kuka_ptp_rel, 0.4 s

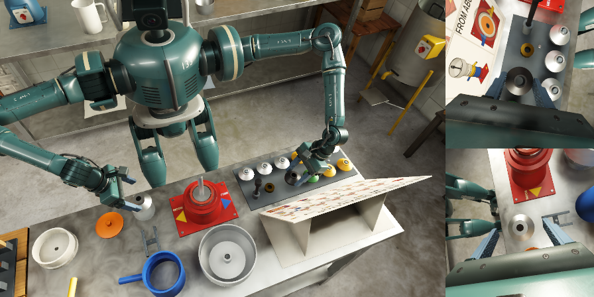R joints 112 74 -123 127 -70 55 -47, 347 -200 120, 1 49 -87, 100 0 0, 92. L joints -55 121 20 94 -33 49 -98, 428 335 56, -1 -49 -87, -100 0 0, 54. Torso joints 390. Base. Camera 844 -93 926, -57 21 -80, 35 94 1

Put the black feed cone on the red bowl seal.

R: PTP_REL {A1 0.01, A2 -0.05, A3 0.01, A4 0.00, A5 0.00, A6 0.00, A7 0.06}
L: PTP_REL {A1 11.80, A2 4.85, A3 -0.85, A4 10.64, A5 -0.24, A6 -0.90, A7 12.83}
L: GRIP(44.4)
